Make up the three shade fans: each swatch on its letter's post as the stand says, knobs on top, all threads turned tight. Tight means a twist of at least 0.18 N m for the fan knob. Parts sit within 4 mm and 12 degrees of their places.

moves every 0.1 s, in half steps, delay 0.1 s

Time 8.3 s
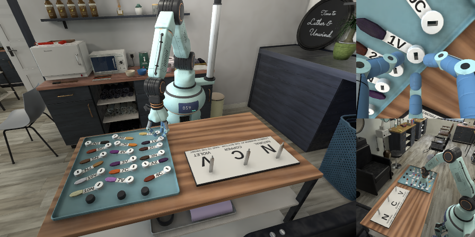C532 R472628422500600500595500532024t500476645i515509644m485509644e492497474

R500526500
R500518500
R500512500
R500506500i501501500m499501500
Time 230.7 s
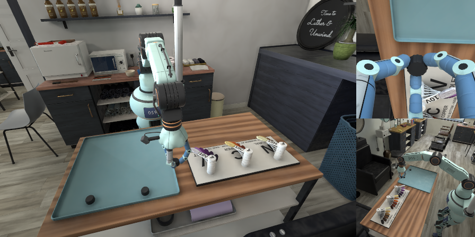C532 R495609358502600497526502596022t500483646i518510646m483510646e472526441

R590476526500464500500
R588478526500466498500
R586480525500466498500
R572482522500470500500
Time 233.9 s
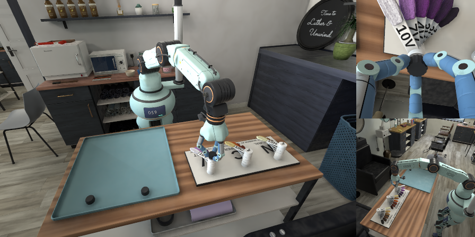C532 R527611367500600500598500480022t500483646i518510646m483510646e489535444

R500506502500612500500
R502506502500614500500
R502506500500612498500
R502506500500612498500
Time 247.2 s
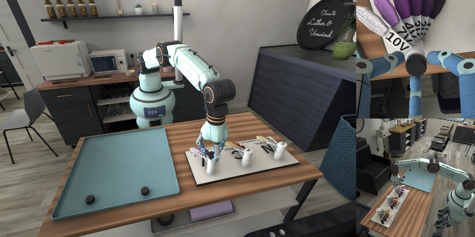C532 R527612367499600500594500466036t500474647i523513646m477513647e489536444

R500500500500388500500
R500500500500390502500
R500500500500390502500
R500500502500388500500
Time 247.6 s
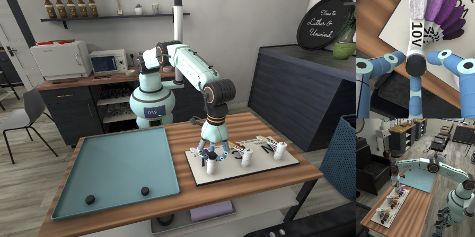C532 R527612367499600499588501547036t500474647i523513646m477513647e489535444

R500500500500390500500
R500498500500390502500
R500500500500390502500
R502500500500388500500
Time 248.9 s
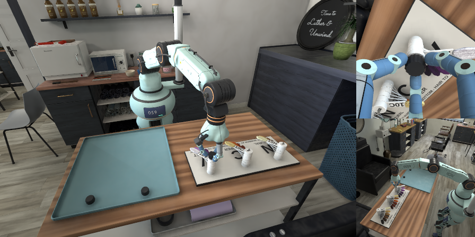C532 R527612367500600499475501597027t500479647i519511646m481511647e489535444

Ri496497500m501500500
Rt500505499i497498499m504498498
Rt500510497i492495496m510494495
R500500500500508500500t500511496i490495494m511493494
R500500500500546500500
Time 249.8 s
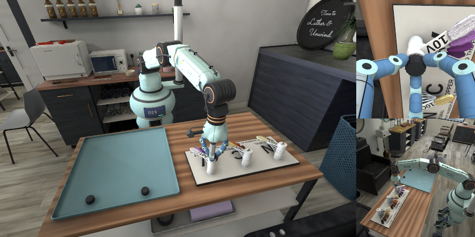C532 R527612367499600500539501592023t500480646i517510646m483510646e489536444

R500500500500610498500i486492493
R500500500500610498500
R500500500500612500500
R500500500500612500500
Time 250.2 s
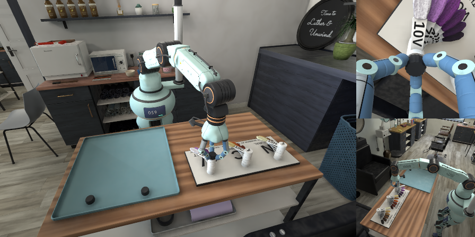C532 R527612367500600500594500534023t500481646i517510646m484510646e489536444

R500498500500614500500
R500498500500612500500
R500500500500612498500
R500500500498610498500
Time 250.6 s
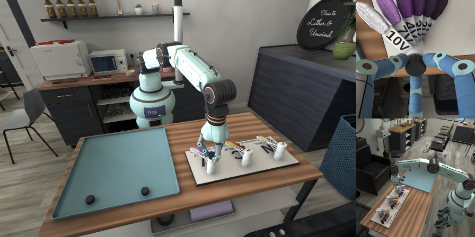C532 R527612367499600500588501452023t500481646i517509646m484510646e489536444

R500498500500610500500
R500500500500610500500
R500500500500612500500
R500498500498610498500i485493493m513490493
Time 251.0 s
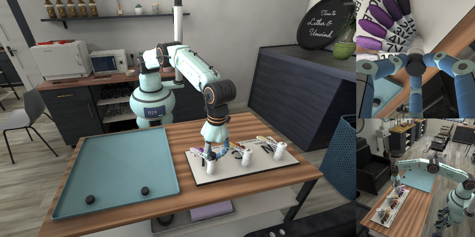C532 R527612367499600500524500403023t500481646i517509646m484510646e489536444

R500500500498612498500
R500500500500612500500
R500500500500610500500
R500500500500610500500
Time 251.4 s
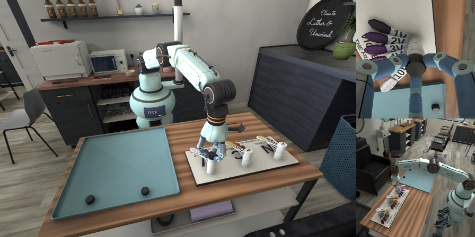C532 R527612367499600500444500417023t500481646i517510646m483510646e489536444

R500500500500610500500
R500500500498612500500
R500500500498610500500
R500500500500610498500
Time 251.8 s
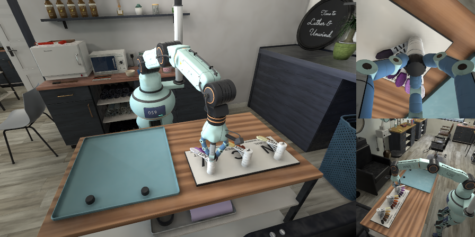C532 R527612367499600500401499486023t500481646i517510646m483510646e489536444

R498500500500612498500
R500500502500610500500
R500500502500602500500
R500500500500564500500
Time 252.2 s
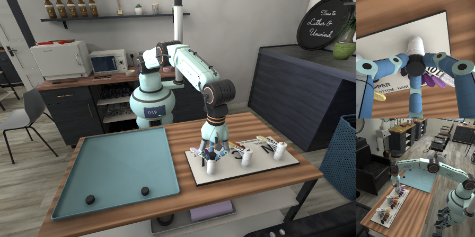C532 R527612367500600500423500564023t500480647i517510646m483509646e489535444

hold
R500500500500504502500t500510496i488494494m512491493
Rt500508497i491495495m510493495
hold
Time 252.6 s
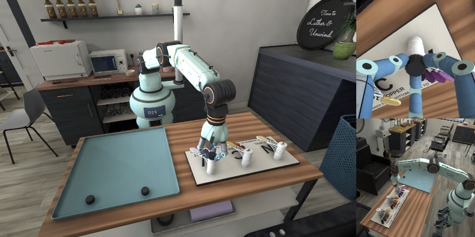C532 R527612367499600500437500577023t500480647i517510646m483509646e489536444

Rt500506497i493496496m507494496
Rt500502499i497499499m503498499
Rt500499500i501500500m499500500
Rt500497500i502502500m497502500
Rt500495500i504502500m496502500
Rt500495500i505503500m495503500
Ri504502500m497502500
Rt500499500
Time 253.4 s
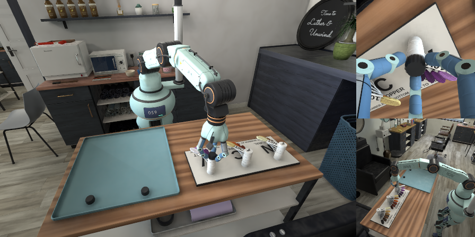C532 R527612367499600500437500577033t500475647i521512646m479512647e489536444

R500500500500492500500
R500500500500454500500
R500500500500412500500
R500498500500392500500
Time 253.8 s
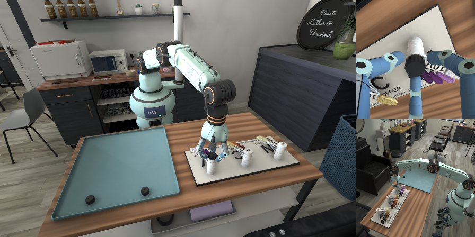C532 R527612367499600500426500568037t500474647i523513646m477513647e489536444

R500500500500388500500
R500500500502390500500
R500500500502390500500
R500500500500388500500
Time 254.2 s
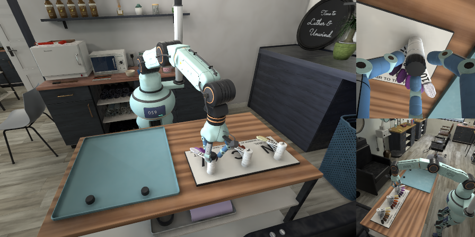C532 R527612367500600500400500492037t500474647i523513646m477513647e489536444

R500500500500388500500
R500500500500388500500
R500500500500390500500
R500498500500388500500
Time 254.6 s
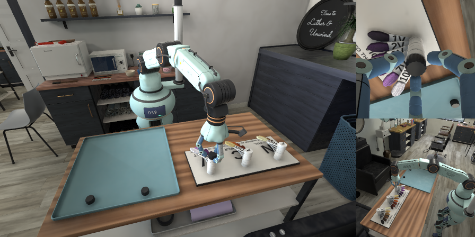C532 R527612367500600500439500421037t500474647i523513646m477513647e489536444

R500500500500388502500
R500502500500390502500
R500500500500390500500
R500500500500388500500
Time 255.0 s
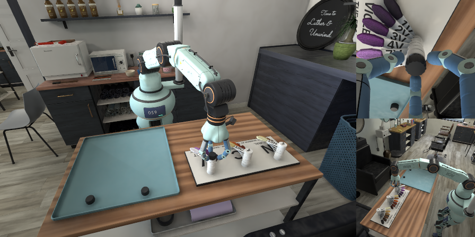C532 R527612367499600499518500402037t500474647i523513646m477513647e489536444

R500500500500388500500
R500500502502388502500
R500500500500390502500
R500500500500388500500
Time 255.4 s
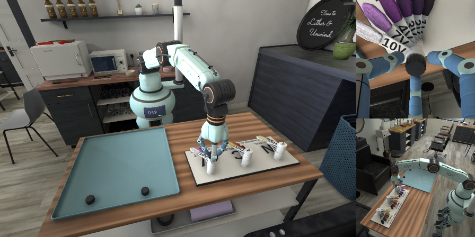C532 R527612367500600500585500447037t500474647i523513646m477513647e489536444

R500500500500390500500
R500500500500388502500
R500500500500390502500
R500500500500388500500
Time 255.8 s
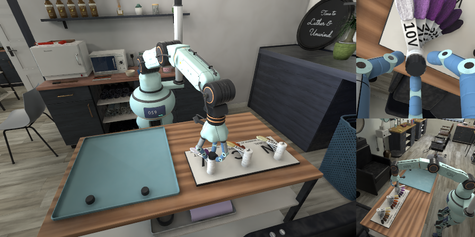C532 R527612367500600499596501528037t500474647i523513646m477513647e489535444

R500500500500388500500
R500500500500390502500
R500500500500388502500
R500500500502388500500
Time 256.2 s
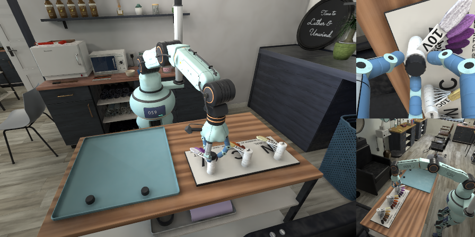C532 R527612367500600499544501590037t500474647i523513646m477513647e489535444

R500500500502396500500
R500500500500436500500
hold
hold
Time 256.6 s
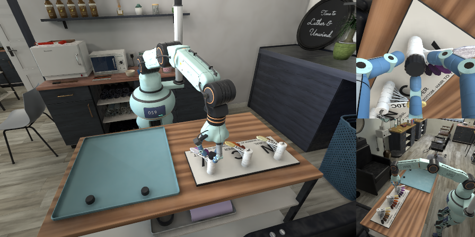C532 R527612367500600500476500597037t500474647i523513646m477513647e489536444

R500500500500500500500
hold
Rt500506500i497498501m504498500
hold
Rt500506500i496498500m504497500
Ri495497500m505497500
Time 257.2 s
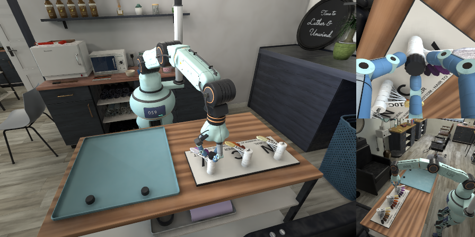C532 R527612367500600500475500597031t500478647i521512647m480512647e489536444

Rt500500499i495497500m505497500
Ri495497500m501500500
Rt500504498i497498498m504498498
Rt500510497i492495495m509495495
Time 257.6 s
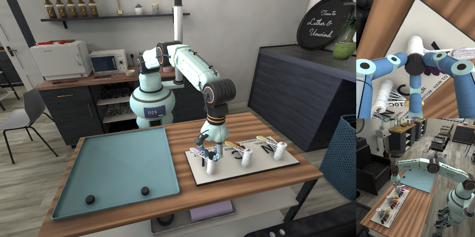C532 R527612367500600500475500597026t500478647i517510648m482510647e489536444

Rt500514495i487493492m515492492
Rt500510496i490494495m512493494
R500500500500508500500
R500500500500546500500
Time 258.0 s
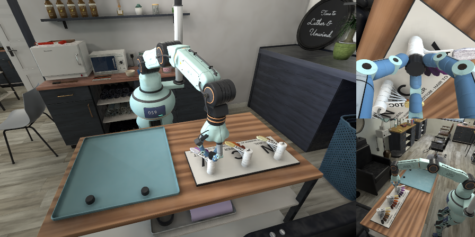C532 R527612367500600500476500597023t500480646i517510646m483510646e489536444

R500500500500588500500
R500500500500608500500t500510496i489494494m511492494
R500500500500612500500t500511496i487493494m513491494
R500500500500612500500t500512495i486492493m514490492
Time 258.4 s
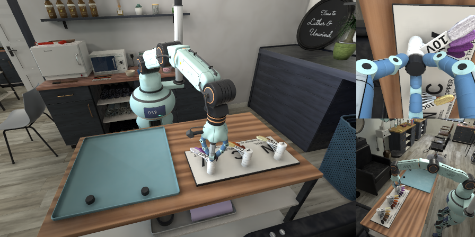C532 R527612367500600500538500592023t500480646i517510646m483510646e489536444

R500500500498612500500i485492492m515489492
R500500500498610500500
R500500500500610498500t500512495
R500500500500612498500
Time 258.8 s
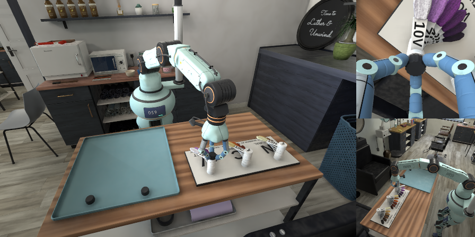C532 R527612367499600499594501533023t500481647i517510646m484510646e489535444

R500500500500610500500
R500500500500610500500
R500500500500612498500
R500500500500612498500
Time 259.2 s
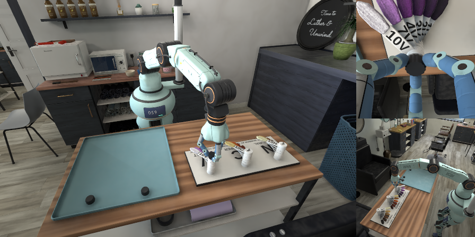C532 R527612367499600499588500452023t500481647i517510646m483510646e489536444

R500500500500610500500
R500500498500612500500
R500500498500612498500
R500500500498610498500
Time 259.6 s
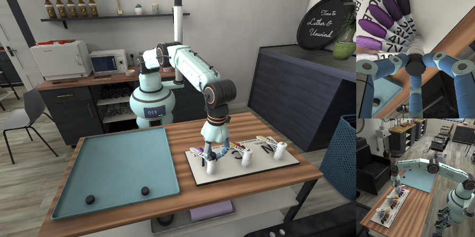C532 R527612367499600500523500403023t500480647i517509646m483510646e489536444

R500500500498608500500
R500500500500612500500
R500500500500612500500
R500500500500612500500
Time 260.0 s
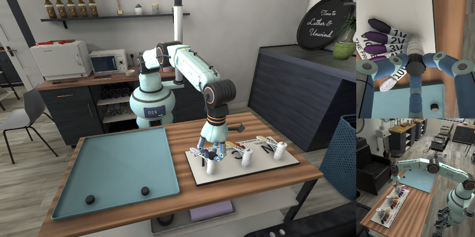C532 R527612367499600500444500417023t500480647i517509646m483510646e489536444

R500500500498612498500
R500500500498612498500i485493493m514489492
R500500500500614500500
R500500500500614500500
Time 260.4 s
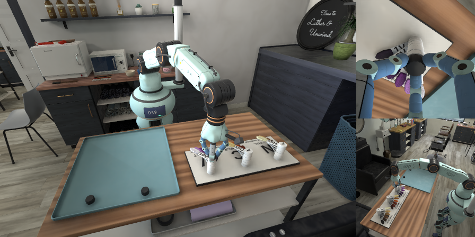C532 R527612367500600500401500485023t500480647i517510646m483510646e489535444

R500500500500612500500
R500500500500612500500
R500500500500604500500
R500500500500566500500
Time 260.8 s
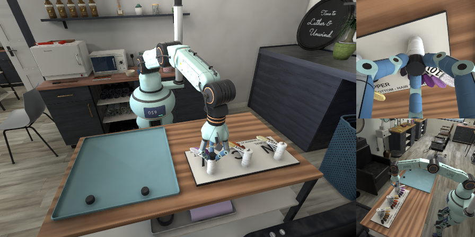C532 R527612367500600500422500563023t500480647i517510646m483510646e489536444

R500500500500524500500
Rt500511496i487494494m512490493
Rt500509496i489495495m509491494
Rt500507497i492496496m507493496
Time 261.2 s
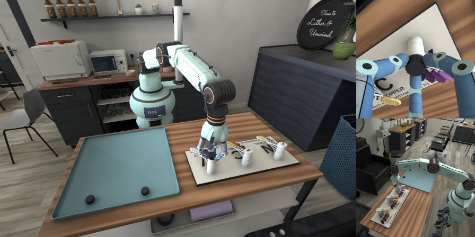C532 R527612367500600500436500577023t500480647i517510646m483509647e489536444

Rt500502499i497499499m503498499
Rt500499500i501500500m500501500
Rt500497500i503501500m498502500
Rt500495500i504502500m496502500
Rt500495500i505503500m495503500
hold
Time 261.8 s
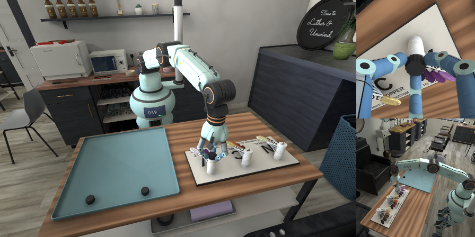C532 R527612367500600500436500577029t500477647i519511646m481511647e489536444

Ri502501500m498501500
R500500500500494500500
R500500500500454500500
R500500500500412500500
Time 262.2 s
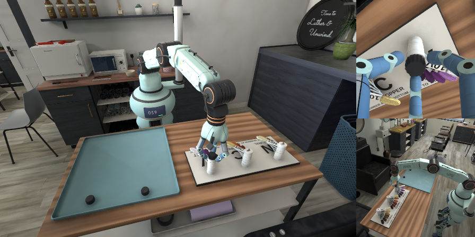C532 R527612367500600500435500576037t500473647i523513647m477513647e489536444

R500500500500394500500
R500500500500390500500
R500500500500388500500
R500500500500390500500
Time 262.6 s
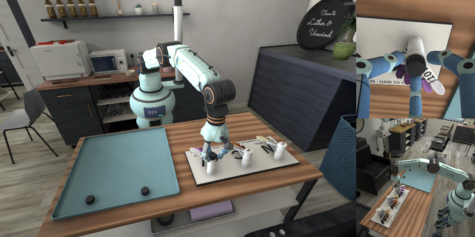C532 R527612367500600500401500513037t500473647i523513647m477513647e489536444

R500500500500390500500
R500500500500390500500
R500500500500388502500
R500500500500390502500
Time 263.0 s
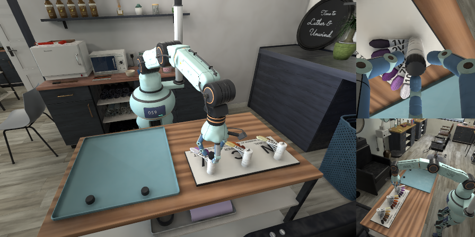C532 R527612367500600500424500435037t500473647i523513647m477513647e489536444

R500500500500388500500
R500500500500388500500
R500500500502388500500
R500500500502390502500
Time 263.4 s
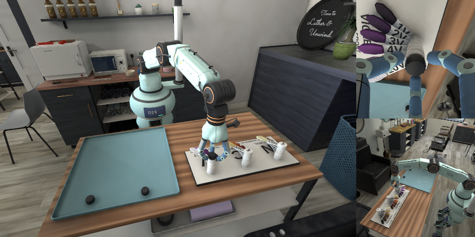C532 R527612367500600499497499400037t500473647i523513647m477513647e489535444

R500502500500388502500
R500500500500388500500
R500500500500388500500
R500500500500388500500
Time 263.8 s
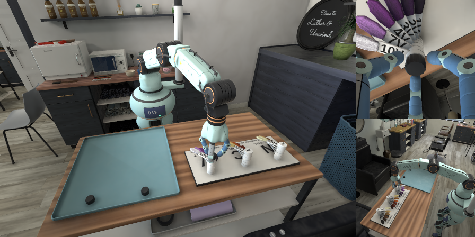C532 R527612367499600500572500430037t500473647i523513647m477513647e489536444

R500500500500390500500
R500500500500390502500
R500500500500390502500
R500500500502388502500
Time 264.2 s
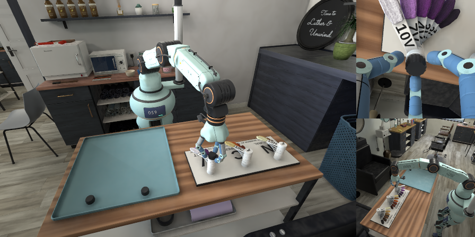C532 R527612367500600499600500506037t500473647i523513647m477513647e489536444

R500500500502390500500
R500500500500390500500
R500498500500390500500
R500500500500386500500
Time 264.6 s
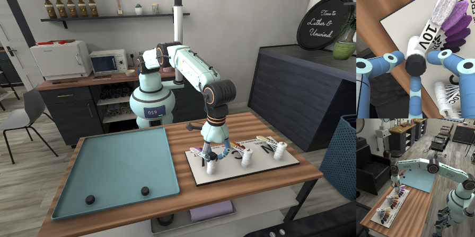C532 R527612367500600500563500578037t500473647i523513647m477513647e489536444

R500502500500388500500
R500500500500396500500
R500498500500436500500
R500500500500478500500
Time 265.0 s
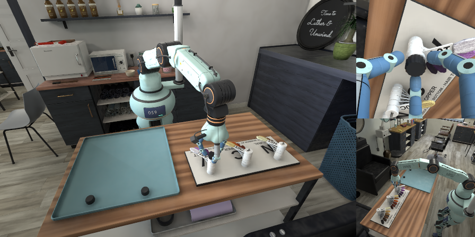C532 R527612367500600500486500599037t500473647i523513647m477513647e489536444

hold
hold
Rt500506500i496497500m505497500
hold
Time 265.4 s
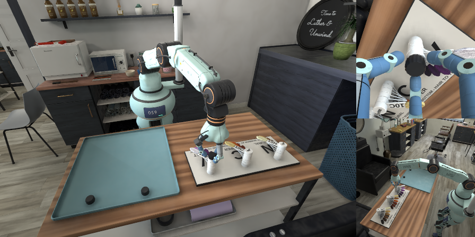C532 R527612367500600500476500597037t500474647i523513647m477513647e489536444

Rt500506500i496498500m505497500
Rt500506500i495498500m505497500
Rt500501500i495498500m501500500
Rt500502499i499500500m502499499
Rt500507497i494496497m508495496
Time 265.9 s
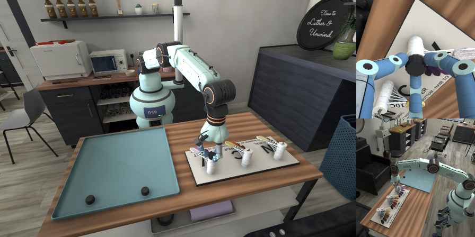C532 R527612367500600500476500597026t500479648i518511647m481511648e489536444

Rt500511495i489493494m514492493
Rm513493494
Ri490494495
R500498500500522500500
R500498500500564500500t500510496i489494495m512493494
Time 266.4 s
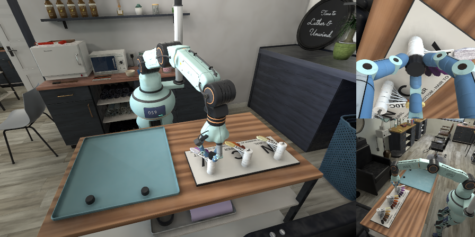C532 R527612367500600500476500597024t500480647i517510646m483510647e489536444

R500500500498594500500
R500498500498602500500t500511496i487494494m512491494
R500498502500604500500t500512495i486493493m513490493
R500500500500604500500t500513494i484492492m515489492
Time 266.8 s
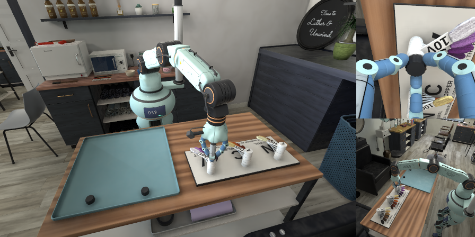C532 R527612367500600499535501594024t500481647i518510647m483511647e489536444

R500500500500604498500
R500498502500604498500m514489492
R500498502500606500500
R500500500500604500500
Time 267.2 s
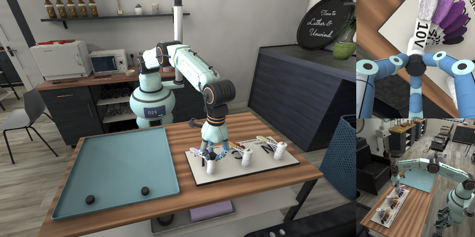C532 R527612367500600500591500542023t500481647i517509646m483510647e489536444

R500500500500602500500
R500498500500604500500
R502498500500604500500
R502500500498604498500
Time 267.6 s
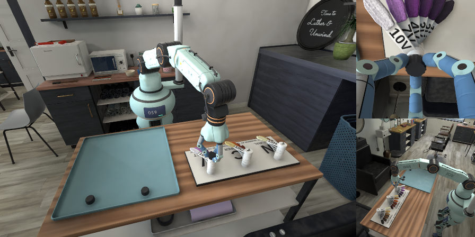C532 R527612367499600500594501466023t500481647i517510646m483510647e489536444

R500498500498606498500
R500498500500602500500
R500500500500604500500
R500500500500604498500
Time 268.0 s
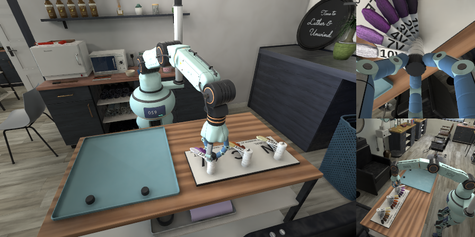C532 R527612367499600500543500410023t500481647i517509646m483510647e489536444

R500498500500604498500
R500498500500604500500
R500500500500590500500
R500498500498562500500
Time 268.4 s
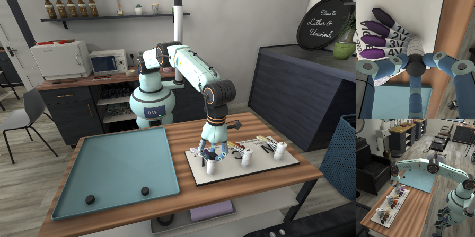C532 R527612367500600500466500406023t500481647i517509646m483510647e489536444

R500498500500544500500
R500500500500536500500
R500498500500536500500
R500498500500538500500
